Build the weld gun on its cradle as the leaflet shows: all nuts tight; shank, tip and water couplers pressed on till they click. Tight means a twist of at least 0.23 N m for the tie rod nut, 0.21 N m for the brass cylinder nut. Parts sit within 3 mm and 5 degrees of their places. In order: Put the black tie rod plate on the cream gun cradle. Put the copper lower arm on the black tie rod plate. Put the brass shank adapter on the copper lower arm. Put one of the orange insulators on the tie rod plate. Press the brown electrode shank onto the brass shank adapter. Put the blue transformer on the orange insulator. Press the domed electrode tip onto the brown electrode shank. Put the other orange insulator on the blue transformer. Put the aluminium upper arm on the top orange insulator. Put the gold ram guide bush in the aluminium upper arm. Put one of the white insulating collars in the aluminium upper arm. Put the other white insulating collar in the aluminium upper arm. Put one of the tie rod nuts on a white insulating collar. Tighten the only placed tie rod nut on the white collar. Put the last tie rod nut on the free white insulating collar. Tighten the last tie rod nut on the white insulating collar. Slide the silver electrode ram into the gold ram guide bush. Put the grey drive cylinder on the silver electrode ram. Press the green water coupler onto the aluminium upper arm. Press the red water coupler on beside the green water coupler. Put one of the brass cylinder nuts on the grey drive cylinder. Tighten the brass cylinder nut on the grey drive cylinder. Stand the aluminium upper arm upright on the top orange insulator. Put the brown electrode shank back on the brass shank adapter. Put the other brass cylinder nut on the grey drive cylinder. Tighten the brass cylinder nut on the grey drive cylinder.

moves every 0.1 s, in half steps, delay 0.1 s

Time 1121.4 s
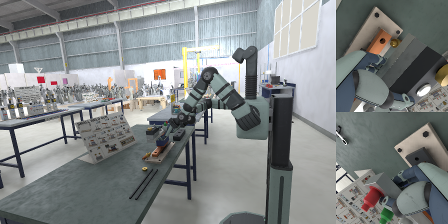C511 R493590575408479532480598505015t512530603i516557606m505558606r490558603e581554604 L478584520405501531500400502070t514492606i516408603m502411605r489411602e560498486

R505488496 L502494496m501522499e500508518
R504488493 L501496494i501530505e500508518
R504490493 L501496494e500508518
R504490493 L501498494t503461492i501528505m501520500
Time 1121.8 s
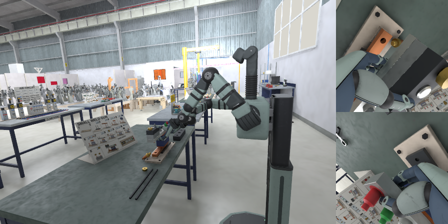C511 R493592576408479532480598505015t512530603i516557606m505558606r490558603e582555605 L478585520405500531500400502070t513494606i516410603m502413605r489413602e561499490

R504490493 L501500494
R502492492 L499502493t504460492r500506501
R501494494 L499502493i500526504m501518499r500505501
R501494494 L498502495t504458491m501517499r500504501
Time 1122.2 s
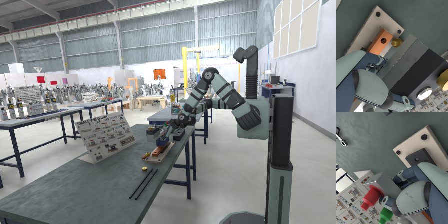C511 R494592576408478532479598505015t512530603i516557606m505558606r490558603e582555605 L479586520405500531501400502071t513496606i516411604m502415605r489414602e561500492

R501494494 L497504494t505458491
Lt505459493i500524504
Li500523504
Lt505457492
Lr500503500
hold
Lt505458493
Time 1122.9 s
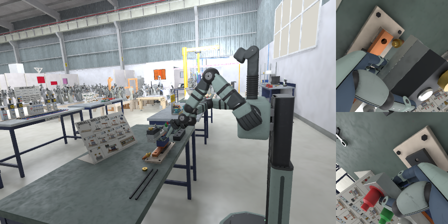C511 R494592576408478532478598505015t512530603i516557606m505558606r490558603e582555605 L479586520405500531501400502071t513498606i516412604m503416605r489415602e561500492

hold
Lr500504501
hold
Lt506458493
Lr500503500
hold
Li500523504
Lr500504501
Lt506458493
Lt506458492
Lr501503500
hold
Lm500515500
R501500494502500501500t504527486i501477492m499486495r500494498 Lt505466496i500518504m500512500
Rt501511496i500491498m500495499r500498499 Lt502487500i500507502m500505500r500501500
R503500495t500500499i499500500m501500500r500501500 L497504494t500501500i500501500m501500500r500499500
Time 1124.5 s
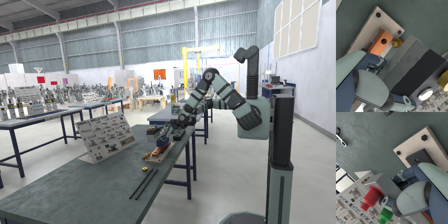C511 R494593576408478532479598506015t513529603i518557606m504557606r490557602e582555605 L479586521405500531501400502072t514498605i516411604m502416605r489415602e561500492

R502500496499498502500t500500499i499501500m501501500 L498504495i500501500m500499500
R502502496i499501500m500501500r500501500 L498504495t501499501i500501500
Rt500499500r500501500 L499504497t501499501i501500500m500498500r500498500
R504504497t500498500i499501499m500502499r500502500 L501506498t501500501i501500500m500497500r500497500
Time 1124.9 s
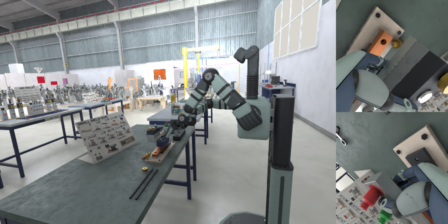C511 R494592575408477532478597505020t513528603i516560606m505560607r490560603e582555605 L478586520405500531501400502078t513502605i515410604m502415605r489414602e560500492

Rt500492501i500505499m500505499r500506500 Lt501500500m500496500r500496500
R503504499t500487501i501508499m499508499r500508500
Rt500488501 Lr500499500
Ri501502500m499502500r500503499 Lt502495501
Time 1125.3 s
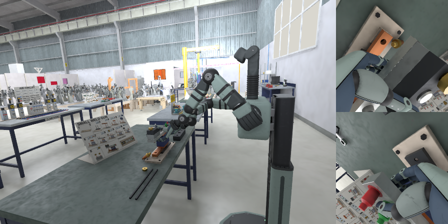C511 R494593575408477532478597505035t513518604i517566605m504567605r490567603e582555605 L478586520405499531502400501081t513507604i516410604m502411605r489410602e560501493

Ri501499500m500499500r500499499 Lt502494501i501500500
Rm500498500 Lt503493501
Lt502493501
Lt499495501
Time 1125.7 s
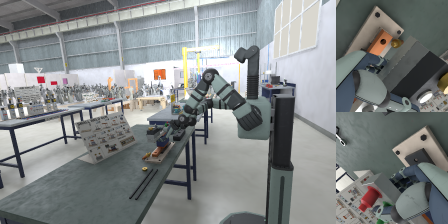C511 R494593575408477532478597505040t512513604i518566605m504567605r490567602e582555605 L478586520405499531502400501081t515505604i516410604m502411605r489410602e560501493

Lt500498500
Lt498499500
Lt501499500
Lt499498500
Lt502497501
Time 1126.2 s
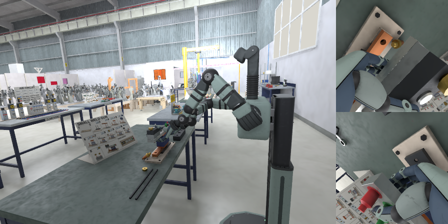C511 R494593575408478532478597505040t512513604i518566605m504566605r490567602e582555605 L478587520405499531501400502081t515505604i517411604m502411605r489410602e560501493

R501496498 L504504497t500495501
Lt502494501
L503504499t501493501
Lt502492502
Lt501491502
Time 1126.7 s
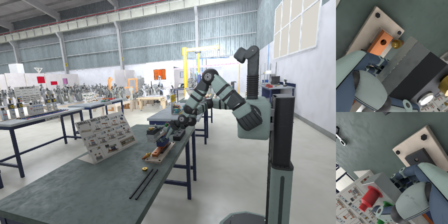C511 R494593575408478532478597505040t512513604i518566605m504566605r490567602e582555605 L478587520405499531501400502081t516504604i517411604m502411605r489410602e560501493

Lt502490502i499499500
Lt504489502
Lt502489502
Lt502488502i500499500
R501500498 Lt501488501
Lt501487501
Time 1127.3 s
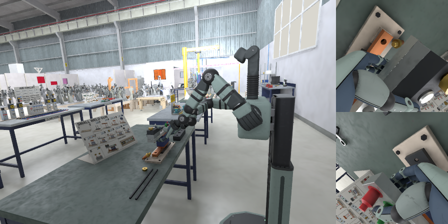C511 R494593575408477532478597505040t512513604i518566605m504566605r490567602e582555605 L478587520405499531502400502080t516503605i516410604m502411605r489410602e560501493

Lt501487501
hold
Lt501486502
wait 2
Lt501485502
hold
Lt501486501
R501498498 L501504498i500499500
R503498499 L503502499t500486501
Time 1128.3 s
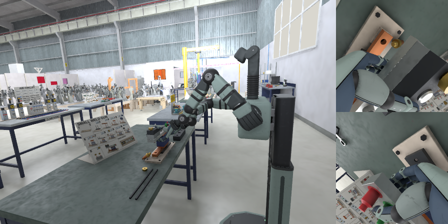C511 R494593575408477532478597505040t512513604i518566605m504566605r490567602e582555605 L478586520405499531502400502079t516502605i516410604m502411605r489410602e560501493

R505498498 Lt500488501
R509500496 L505504498
R512498495 L511504497t500490501
R516498495 L516506495t500491501i501501501
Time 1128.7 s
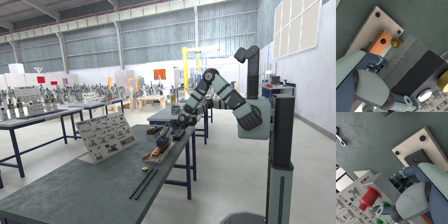C511 R495593575408478531478597505040t512513604i518566605m504566605r490567602e582555605 L479586520405499531501400502077t516499606i516409603m502411605r489410602e561500493

R524498492 L522506491t500492501
R530498491 L530506491t500492501i500501501
R531496489 L531504491t500493500
R530496491e502526501 L529504492
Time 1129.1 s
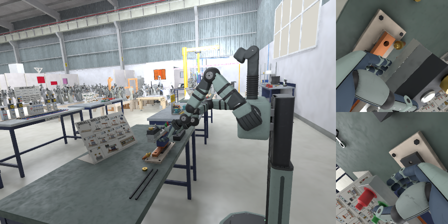C511 R499593574408478531478597505040t512513604i518566605m504566605r490567602e583557606 L482586519405499531501400502077t516500606i517411604m502411605r489410602e562499493

R527498491e504532500 L523502494t499500500
R522498493e504532500 L519500494t498512499i501500500
R516496495e504524497 L513498496t498515498m501500500
R511498497e503516499 Lt498512498
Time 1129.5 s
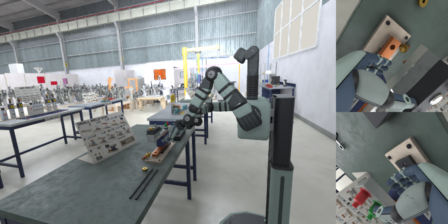C511 R504593572408478531478597505040t512513604i518566605m504566605r490567602e584564607 L487587518405500531501400502075t515498606i517410604m502411605r489410602e565498493

Re503506499
Lt499503499
hold
hold
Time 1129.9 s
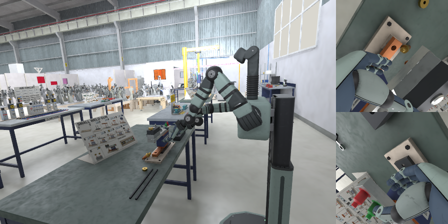C511 R505593572408478531478597505040t512513604i518566605m504566605r490567602e584566607 L487587517405500531501400502081t513510604i517410604m503411605r489410602e565498493

R504498497
hold
L503496499
R505498496 L503494499
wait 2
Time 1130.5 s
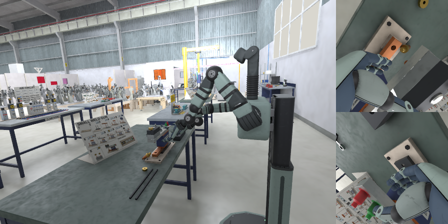C511 R506593571408478531478597505040t512513604i518566605m504566605r490567602e584566606 L487586517405500531501400502081t513510603i517410604m503411605r489410602e566498493

R504498500503500499500
R506496505513498496500e502506501 L508500502509496496500
R511490514525494490500e503502504 L515502506518490491500
R515486523538488484500 L522504509526484484500
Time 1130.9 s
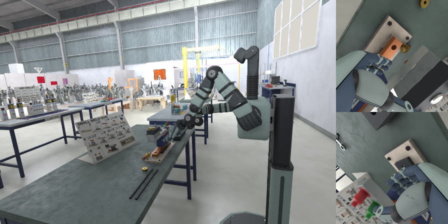C511 R506593572407478530480597509040t512513604i518566605m504566605r490567602e584567606 L488586518405500530499400499081t513510603i517410604m503411605r489410602e565497492

R517480532549482478500e503446515 L530504516533478479500
R519476546563478470500e510400521 L537502519542470472500
R518470561571478462500e518376518 L543502522549466467500
R519468568571478458500e530378516 L543500527552464464500
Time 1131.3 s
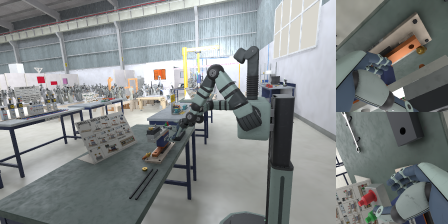C511 R509589579401487510493590542040t512513604i518566605m504566605r490567602e585556609 L494588520402510514486405473081t513510603i517410604m503411605r489410602e567495489

R519468573569478454500e543384513 L540500527551460461500
R516466578564478454500e550392508 L537496528549460462500
R516464583561476452500e554416510 L537494528549460462500
R519462582556476452500 L535490529547458461500
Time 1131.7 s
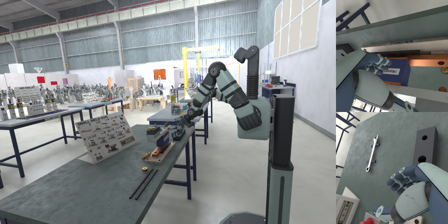C511 R512583595402520494507557582040t512513604i518566605m504566605r490567602e594530612 L502588526407536494476428435081t512510603i517410604m503411605r489410602e567493482

R523460582552476452500 L533486528546458459500
R529458583547476452500 L530482529544458458500
R532458582543474452500 L526478529543458457500
R538458578540474453500 L523476530543458457500
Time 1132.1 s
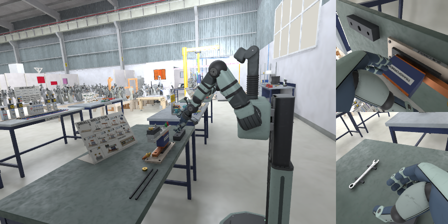C511 R518576613417556492504520598040t512513604i518566605m504566605r490567602e607520617 L510587532426566485485462409081t512510603i517410604m503411605r489410602e565492475

R546458573536472453500 L519472528541456456500
R550456569531470453500 L516470526540456453500
R554456566527468456500e549490514 L510466525540456453500e471518460
R558458562523466456500e547494513 L503462524538456452500
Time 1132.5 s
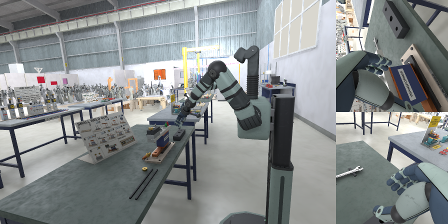C511 R528568630444583495486496599040t512513604i518566605m504566605r490567602e619514620 L515582539458590489510493401081t512510603i517410604m503411605r489410602e562493467

R562460554519464458500e545494510 L501460521536458451500
R563460548517462462500 L495456518535458450500
R567460544516460465500 L490454515535458450500
R568464538512456468500e550488499 L485452512534460448500
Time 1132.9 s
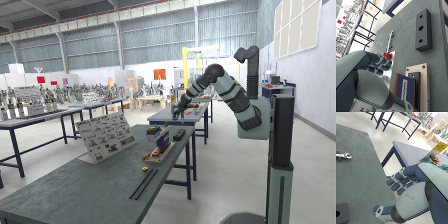C511 R542560643473596497457491590040t512513604i518566605m504566605r490567602e631513623 L516573545495600508543509410081t512510603i517410604m503411605r489410602e557498459

R567466532510454472500e547488497 L480450508532462447500
R558470523508458480500 L479456502528466454500
R550476517506464485500 L479464501522472462500
R537482510504472488500 L484474501515480472500
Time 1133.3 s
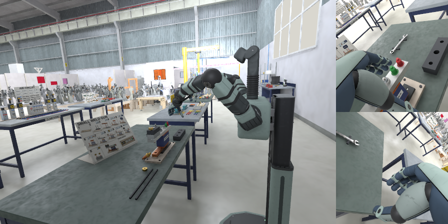C511 R557553650494600498429497571040t512513604i518566605m504566605r490567602e642512623 L513563548526590534570507429081t512510603i517410604m503411605r489410602e552503452

R526488507504478493500 L488480498511486479500
R514494503 L493490496507492490500
R505496498501498498500 L499496497
R502498496501500498500 L504498497500500500500
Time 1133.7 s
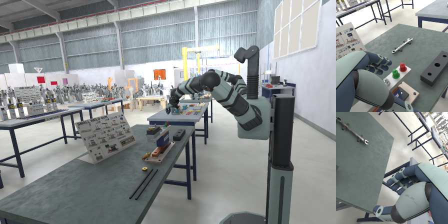C511 R562550652499600500419499558040t512513604i518566605m504566605r490567602e646512624 L510558548535582545579500438081t512510603i517410604m503411605r489410602e550506450

hold
L501498498
hold
hold
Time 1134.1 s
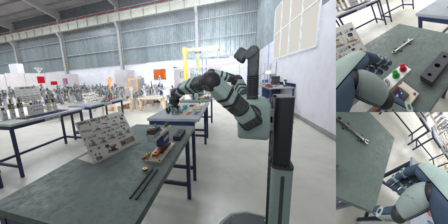C511 R563550652500600500418500558040t512513604i518566605m504566605r490567602e646512623 L510558548535582545579500438081t512510603i517410604m503411605r489410602e550506450

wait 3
B500502499
B501507497
R500498496 B502515493
B502523490
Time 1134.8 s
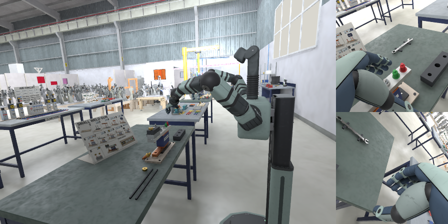C511 R563551652500600500419500558040t512513604i518566605m504566605r490567602e645512622 L510558549535582545578500438081t512510603i517410604m503411605r489410602e549506449

B503531486
B505538483
B506544480
B506549477
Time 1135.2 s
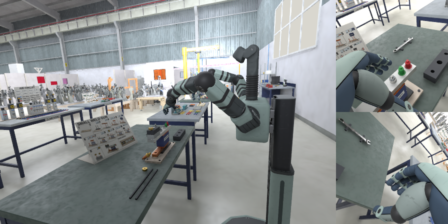C511 R562550643500600500421500562040t512513604i518566605m504566605r490567602e643512611 L505558542537582543576500435081t512510603i517410604m503411605r489410602e540506441

B507555474
B507560473
B508564471
B509566470
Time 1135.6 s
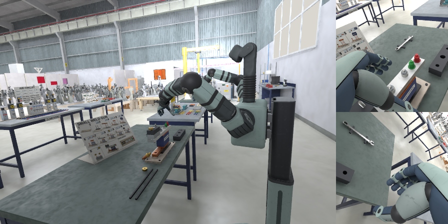C511 R560551629500600500426500567040t512513604i518566605m504566605r490567602e639512589 L496558532540582540571500429081t512510603i517410604m503411605r489410602e523506429

B509568468
B509569468
B509570468
B509569469
